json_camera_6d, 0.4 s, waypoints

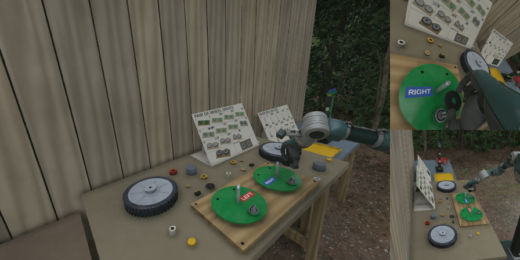R 378 140 766, 6 95 31, -4 -31 95, 22, tips 17 21 107, 17 71 108, 6 45 63, -10 42 56, -22 42 51. Base. Camera 501, -5 -95 -31
{"arm": {"position": [0.378, 0.140, 0.766], "rotation": [-0.997, 0.068, -0.023, -0.043, -0.309, 0.950], "gripper": 0.022, "thumb": [0.017, 0.021, 0.107], "index": [0.017, 0.071, 0.108], "middle": [0.006, 0.045, 0.063], "ring": [-0.010, 0.042, 0.056], "little": [-0.022, 0.042, 0.051]}, "base": [0.000, 0.000, 0.000]}

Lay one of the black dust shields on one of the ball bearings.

{"arm": {"position": [0.394, 0.182, 0.761], "rotation": [-0.990, 0.093, -0.110, -0.133, -0.301, 0.944], "gripper": 0.007, "thumb": [0.017, 0.028, 0.105], "index": [0.018, 0.063, 0.105], "middle": [0.006, 0.045, 0.063], "ring": [-0.011, 0.042, 0.057], "little": [-0.021, 0.041, 0.052]}, "base": [0.000, 0.000, 0.000]}
